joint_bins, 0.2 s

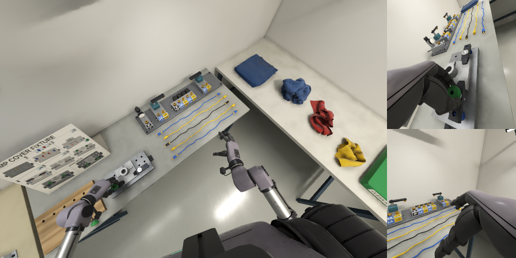R joints -40 17 136 163 34 -108, 342 -196 1090, 57 32 -75, 75 -57 33, 96, tips 15 -12 123, 26 105 124, 5 106 125, -16 106 122, -40 102 103. L joints -31 49 104 66 -35 -36, 311 440 941, 0 0 -100, -84 54 0, 27, tips 18 -26 124, 22 -68 125, 5 -67 125, -12 -43 55, -28 -40 51. Torso joints 678. Base. Camera 213 -17 1765, 35 -11 -93, -30 -95 0

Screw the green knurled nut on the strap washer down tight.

128 128 128 128 128 128 255 128 128 128 128 128 128 128 128 128 128 128 128 128 128 128 129 129 127 133 126 120 32 128 128 128 128 128 128 128 128 128 128 128 128 128 128 128 128 128 128 128
